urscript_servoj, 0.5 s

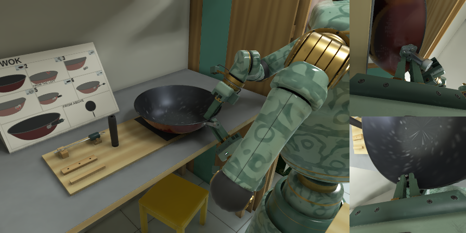R joints 58 1 -77 116 67 -115 -48, 363 134 99, 36 42 -84, 9 -91 -41, 9. L joints 27 41 -95 103 31 112 3, 342 138 77, 80 -22 56, -50 26 82, 12. Torso joints 286. Base. Camera 24 830 537, 49 -71 -50, -82 -57 1
servoj([1.0121, 0.0184, -1.3360, 2.0243, 1.1610, -1.9986, -0.8348]) # right
rq_move(235) # right
servoj([0.4702, 0.7129, -1.6656, 1.7991, 0.5448, 1.9516, 0.0610]) # left
rq_move(227) # left
set_torso([0.286])
set_base([0.000, 0.000, 0.0000])

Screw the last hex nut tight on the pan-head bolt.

servoj([1.0119, 0.0187, -1.3360, 2.0240, 1.1628, -1.9977, -0.8359]) # right
rq_move(240) # right
servoj([0.3739, 0.7103, -1.5348, 1.7877, 0.5391, 1.8474, -0.3169]) # left
rq_move(255) # left
set_base([0.000, 0.000, 0.0003])
